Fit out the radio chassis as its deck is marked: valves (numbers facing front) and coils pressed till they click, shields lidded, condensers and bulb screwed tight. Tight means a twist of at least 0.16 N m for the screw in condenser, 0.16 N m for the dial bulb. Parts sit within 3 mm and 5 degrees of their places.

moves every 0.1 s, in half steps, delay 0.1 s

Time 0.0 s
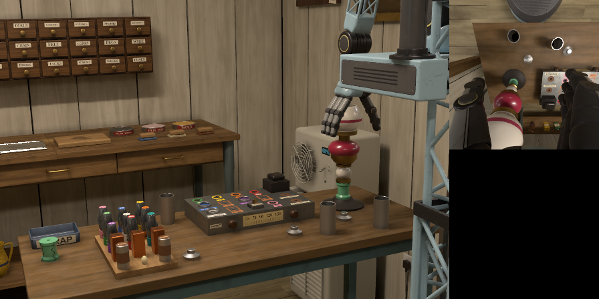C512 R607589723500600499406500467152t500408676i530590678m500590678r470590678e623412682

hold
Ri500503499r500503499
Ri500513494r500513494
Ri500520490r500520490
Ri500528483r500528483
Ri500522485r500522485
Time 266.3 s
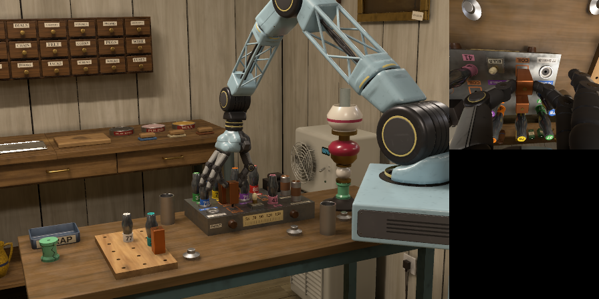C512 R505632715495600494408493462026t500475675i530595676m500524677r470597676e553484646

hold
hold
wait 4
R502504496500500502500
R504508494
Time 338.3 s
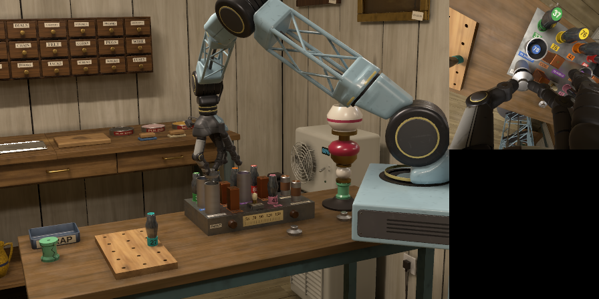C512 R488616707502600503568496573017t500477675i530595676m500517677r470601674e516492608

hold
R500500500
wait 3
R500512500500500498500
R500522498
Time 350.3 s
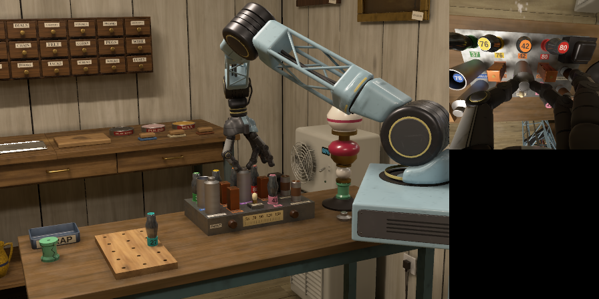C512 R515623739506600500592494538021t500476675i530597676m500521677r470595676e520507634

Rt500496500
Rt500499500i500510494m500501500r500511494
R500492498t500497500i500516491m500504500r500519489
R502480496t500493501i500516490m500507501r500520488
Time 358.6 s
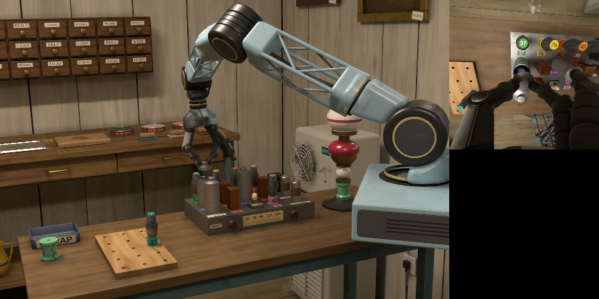C512 R480615725506600500592494538016t500479675i530597676m500518678r470595676e511509621

R500510500502502502500
R500502500
hold
hold
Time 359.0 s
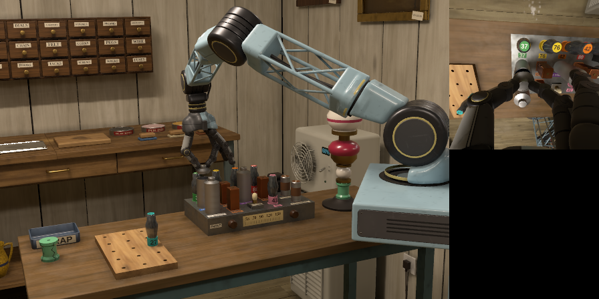C512 R480616725506600501593495538016t500479675i530597676m500518678r470595676e510510621

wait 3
R502512500502500502500
R504522498502500504500
R504526498
R502520498
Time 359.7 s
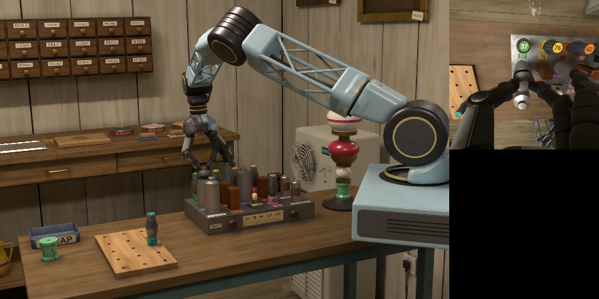C512 R480619724504600501593496538016t500479675i530597676m500518678r470595676e510510620

R500518500
R500516500
R500516500
R500516500
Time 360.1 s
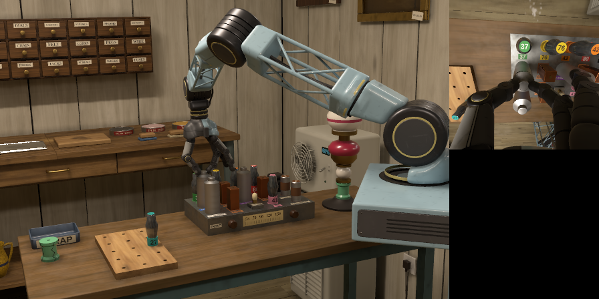C512 R480622724504600502593496538016t500479675i530597676m500518678r470595676e510511621

hold
R500510498
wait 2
R500506500t500507498m500489497
R500502502t500499500m500499500
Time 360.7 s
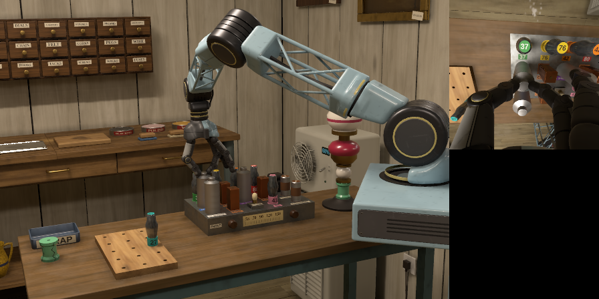C512 R480623724504600502593496537016t500479675i530597676m500518678r470595676e510511621

R500500502m500501500
Rt500499500
hold
Rt500499500m500501500
Rt500495500i500502499m500505500r500502499
Rt500493500i500514492m500507500r500515492
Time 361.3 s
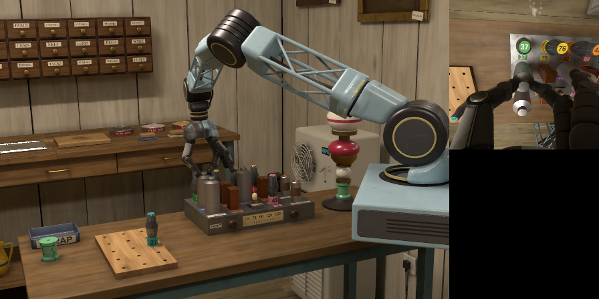C512 R480623725504600502593496538021t500476676i530597676m500521678r470595676e510511621

Ri500517490r500517491
Rt500498500i500516490m500503500r500516490
R502494500t500499500i500513490m500502500r500516489
R508482501t500496500i500510492m500505500r500513490
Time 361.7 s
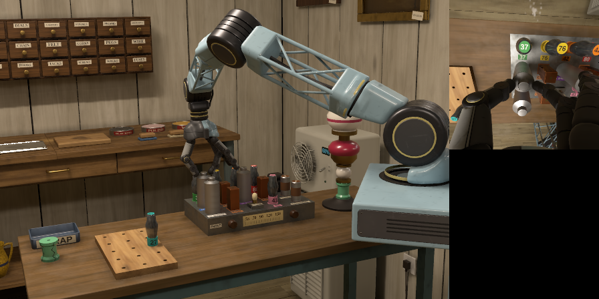C512 R480623725504600502593496537033t500471676i530614666m500527678r470612667e510511621

R518458507t500492500i500508493m500508500r500510492
R533428514500500502500t500489500i500505495m500511500
R545402519498500504500t500488500i500503497m500511500r500504496e532448500
R556386522t500488500m500512500
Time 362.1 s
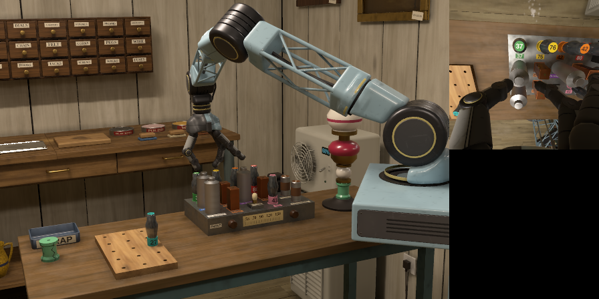C512 R485613727503600502593497538050t500463676i530623658m500536678r470622659e514503621

R556388522498500502500t500488500m500512500
R549400519498500502500t500488500m500512500r500504496
R539422515498500502500t500487500m500512500
R525448510t500487500m500512500
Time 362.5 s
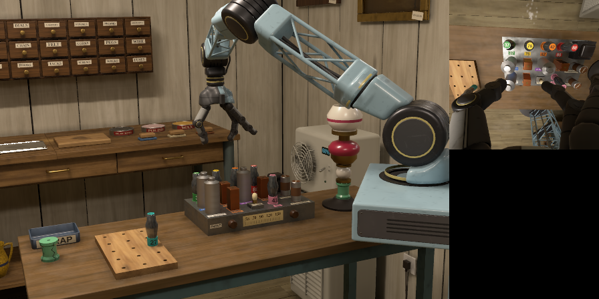C512 R495591731500600501593499537077t500449676i530624657m500550678r470622660e522493621

R512470505t500490500m500509500
R504486502
R502496500
Rt500498500
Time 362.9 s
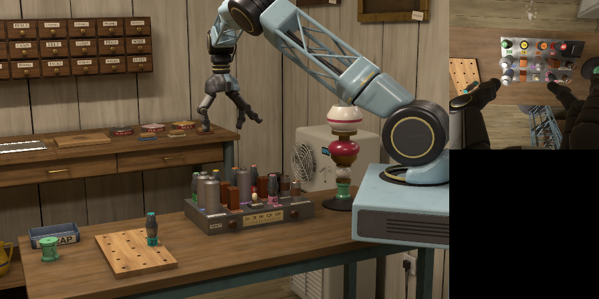C512 R498585732500600500593500538098t500439676i530624657m500560678r470622660e524491622

R500502500
hold
hold
hold
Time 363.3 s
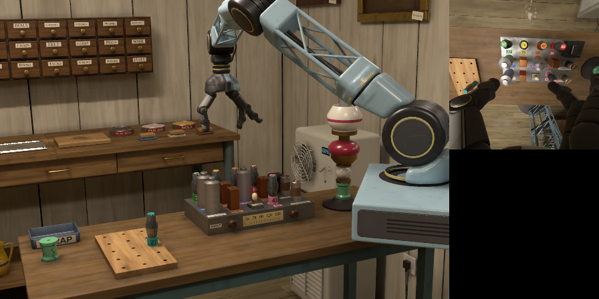C512 R498586732500600500593500538099t500438676i530624657m500560678r470622660e524491622

hold
hold
hold
hold
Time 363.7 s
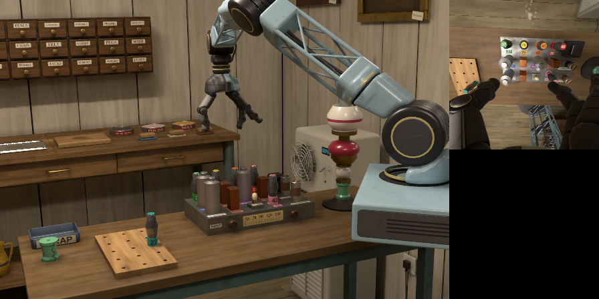C512 R498586732500600500593500538099t500438676i530624657m500560678r470622660e524491622

done
